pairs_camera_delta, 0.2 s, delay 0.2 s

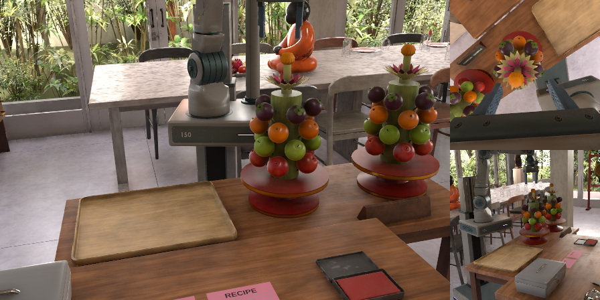R 135 -289 1060, 1 93 37, -96 -10 26, 77. Base. Camera 590, -2 -93 -37

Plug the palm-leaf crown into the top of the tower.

position x=-81 y=-6 z=-23 rotation rx=+0.1 ry=+0.0 rz=+0.1 | base forward=+0 left=+0 turn_left=+0.0
